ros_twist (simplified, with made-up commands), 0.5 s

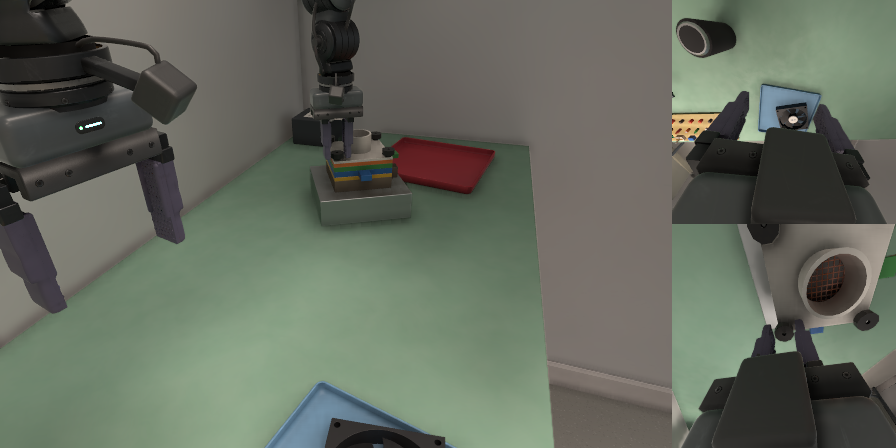R 396 -166 151, 0 0 -100, -73 -69 0, 31. L 251 390 269, 0 0 -100, 0 -100 0, 94. Base. Camera -49 531 453, 47 -73 -50, -84 -54 -2

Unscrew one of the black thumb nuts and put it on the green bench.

right_twist: {linear: {x: 0.000, y: -0.001, z: 0.000}, angular: {x: 0.00, y: 0.00, z: -2.14}}
right_gripper: {position: 0.031}
left_twist: {linear: {x: 0.000, y: 0.000, z: 0.000}, angular: {x: 0.00, y: 0.00, z: 0.00}}
left_gripper: {position: 0.094}
cmd_vel: {linear: {x: 0.000, y: 0.000}, angular: {z: 0.000}}
